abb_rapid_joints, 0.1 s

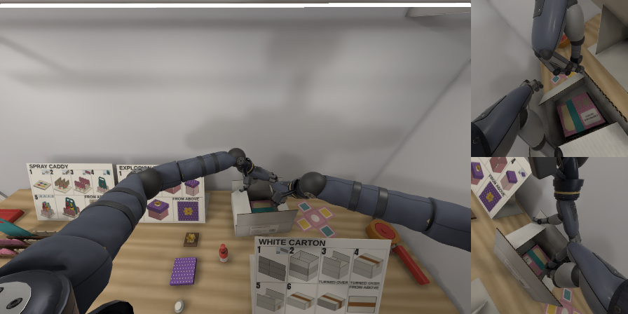R joints 81 33 -99 102 58 -52 43, 533 -39 1031, -7 -4 -100, 79 61 -8, 0, tips 12 51 121, 21 47 124, 4 54 125, -13 50 121, -27 53 109. L joints 67 26 -79 73 83 -50 -22, 613 45 998, 0 0 -100, -45 89 0, 96, tips 15 36 106, 21 -130 107, 4 -131 108, -13 -131 104, -31 -125 83. Torso joints 845. Base. Camera 133 23 1568, 75 21 -63, 27 -96 0
T_ROB_R: MoveAbsJ [81.3,32.8,-98.7,102.1,58.3,-52.1,43.0], vmax, fine, tool0;
T_ROB_R: g_MoveTo 0.0;
T_ROB_R: Set_thumb [12.0,50.9,121.1];
T_ROB_R: Set_index [20.8,47.2,124.1];
T_ROB_R: Set_middle [3.6,54.0,124.9];
T_ROB_R: Set_ring [-12.6,50.5,121.3];
T_ROB_R: Set_little [-27.2,53.3,109.4];
T_ROB_L: MoveAbsJ [66.9,26.3,-79.0,73.5,83.4,-49.7,-22.4], vmax, fine, tool0;
T_ROB_L: g_MoveTo 96.0;
T_ROB_L: Set_thumb [15.1,36.2,106.3];
T_ROB_L: Set_index [21.0,-130.0,107.0];
T_ROB_L: Set_middle [4.2,-130.7,107.9];
T_ROB_L: Set_ring [-12.8,-130.7,104.3];
T_ROB_L: Set_little [-31.1,-125.2,83.2];
Set_torso [845.1];
Set_base [0.0,0.0,0.0];

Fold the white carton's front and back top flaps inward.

T_ROB_R: MoveAbsJ [80.0,30.9,-98.4,107.6,51.2,-61.2,58.7], vmax, fine, tool0;
T_ROB_R: Set_thumb [20.1,78.6,103.8];
T_ROB_R: Set_index [19.1,30.4,114.6];
T_ROB_R: Set_middle [4.8,43.9,119.6];
T_ROB_R: Set_ring [-12.6,50.6,121.4];
T_ROB_R: Set_little [-27.3,53.3,109.4];
T_ROB_L: MoveAbsJ [65.6,24.6,-78.5,70.1,85.0,-49.4,-27.4], vmax, fine, tool0;
T_ROB_L: Set_thumb [15.4,36.3,106.2];
T_ROB_L: Set_index [21.2,-130.1,106.4];
T_ROB_L: Set_middle [4.2,-130.7,107.8];
T_ROB_L: Set_ring [-13.0,-130.5,104.5];
T_ROB_L: Set_little [-31.1,-125.3,83.1];
